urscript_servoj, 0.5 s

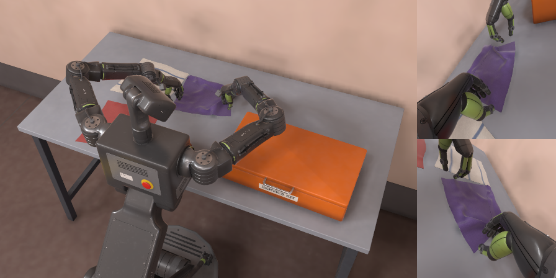R joints 94 30 -106 79 98 -41 -1, 590 -75 52, -2 1 -100, 67 74 0, 24, tips 15 27 124, 21 66 126, 4 66 126, -13 67 122, -27 69 109. L joints 98 49 -110 101 81 -40 22, 533 164 51, -2 -3 -100, -82 58 0, 23, tips 15 -28 125, 21 -66 126, 4 -66 125, -13 -67 121, -27 -69 109. Torso joints 334. Base. Camera -876 -674 1562, 61 29 -74, 41 -91 -2
servoj([1.6492, 0.5316, -1.8435, 1.3811, 1.7161, -0.7085, -0.0226]) # right
rq_move(191) # right
set_thumb([0.015, 0.027, 0.124]) # right
set_index([0.021, 0.066, 0.126]) # right
set_middle([0.004, 0.066, 0.126]) # right
set_ring([-0.013, 0.067, 0.122]) # right
set_little([-0.027, 0.069, 0.109]) # right
servoj([1.7117, 0.8621, -1.9114, 1.7598, 1.4124, -0.6945, 0.3878]) # left
rq_move(193) # left
set_thumb([0.015, -0.028, 0.125]) # left
set_index([0.021, -0.066, 0.126]) # left
set_middle([0.004, -0.066, 0.125]) # left
set_ring([-0.013, -0.067, 0.121]) # left
set_little([-0.027, -0.069, 0.109]) # left
set_torso([0.334])
set_base([0.000, 0.000, 0.0000])

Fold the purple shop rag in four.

servoj([1.5651, 0.5267, -1.7871, 1.3191, 1.8005, -0.7307, -0.2648]) # right
rq_move(192) # right
set_thumb([0.015, 0.027, 0.125]) # right
set_index([0.021, 0.067, 0.126]) # right
servoj([1.6902, 0.8367, -1.9588, 1.7467, 1.3617, -0.6355, 0.4319]) # left
rq_move(192) # left
set_middle([0.004, -0.066, 0.126]) # left
set_little([-0.028, -0.069, 0.109]) # left
set_torso([0.332])
set_base([0.000, 0.000, 0.0001])
